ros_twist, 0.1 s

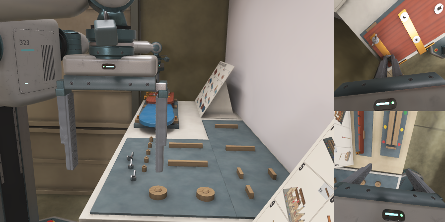R 641 -418 177, 0 0 -100, -96 -28 0, 128. L 268 809 76, -1 0 -100, -20 -98 0, 14. Base. Camera 837 -777 360, -29 93 -24, 95 30 2

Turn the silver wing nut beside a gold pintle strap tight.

right_twist: {linear: {x: 0.000, y: 0.000, z: 0.000}, angular: {x: 0.00, y: 0.00, z: 0.00}}
right_gripper: {position: 0.128}
left_twist: {linear: {x: 0.000, y: 0.000, z: 0.000}, angular: {x: -0.01, y: 0.01, z: -2.09}}
left_gripper: {position: 0.000}
cmd_vel: {linear: {x: 0.000, y: 0.000}, angular: {z: 0.00}}
